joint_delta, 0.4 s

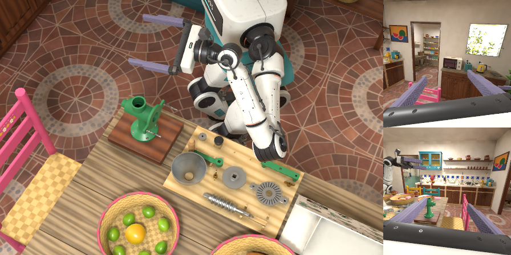R joints 9 25 56 143 -71 91 -6, 338 -242 361, 64 76 -7, 76 -65 -11, 128. L joints 59 69 -3 136 83 -61 -135, 432 186 521, 81 -58 -7, -56 -80 23, 128. Torso joints 316. Base. Camera 593 1110 1664, -16 -46 -87, -94 33 -1

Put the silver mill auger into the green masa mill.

R501501498501497498501500 L491503508501502503498500 B501501564
